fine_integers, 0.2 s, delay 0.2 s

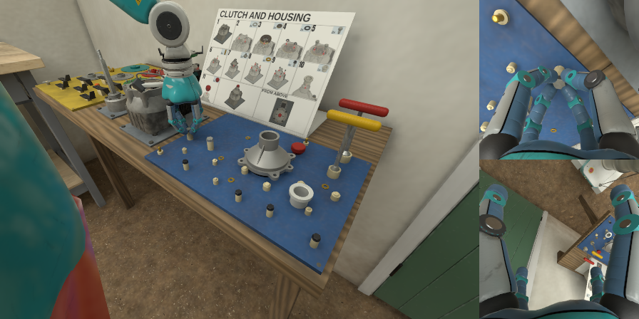R 383 -249 1301, 0 0 -100, 0 100 0, 126, tips 0 -73 123, 72 0 123, 0 72 123, -72 0 123. L 352 481 840, 0 1 -100, -14 99 0, 11, tips 0 12 124, 11 0 123, 0 -13 124, -12 0 123. Base. Head 47 37. Camera 135 64 1090, 54 58 -61, 73 -68 0
38267,-24864,130119,3,-31401,-3,12610,0,-7256,12322,7237,0,12328,0,7238,12328,-7239,0,12327,35180,48081,84020,-2206,31286,81,1140,0,1202,12373,1137,0,12311,0,-1278,12362,-1241,0,12253,0,0,0,8233,6530

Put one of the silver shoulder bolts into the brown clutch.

38265,-24871,130118,3,-31407,-3,12610,0,-7253,12323,7235,0,12329,0,7235,12329,-7235,0,12329,35188,48093,84210,-2204,31285,74,0,0,-237,11671,-454,0,11464,0,543,11354,247,0,11465,-25,1,1,8221,6522
